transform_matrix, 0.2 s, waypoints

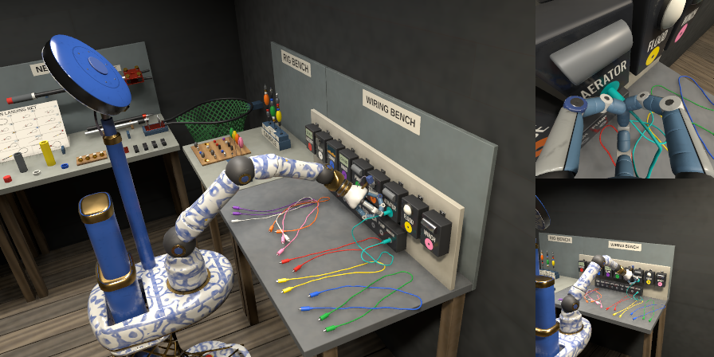R 750 -186 985, 59 -57 -57, -81 -42 -42, 0, tips 0 -7 130, 8 3 134, -8 3 134. Base. Camera -45 -1334 1930, 28 83 -49, 92 -37 -10
matrix: -0.001 -0.805 0.593 0.750 -0.705 -0.419 -0.571 -0.186 0.709 -0.419 -0.567 0.985; gripper: 0.000; thumb: 0.000 -0.007 0.130; index: 0.008 0.003 0.134; middle: -0.008 0.003 0.134
base: 0.000 0.000 0.000

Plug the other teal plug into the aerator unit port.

matrix: -0.001 -0.805 0.594 0.748 -0.705 -0.420 -0.571 -0.187 0.709 -0.419 -0.567 0.983; gripper: 0.005; thumb: 0.000 0.001 0.124; index: -0.014 -0.008 0.115; middle: 0.014 -0.008 0.116
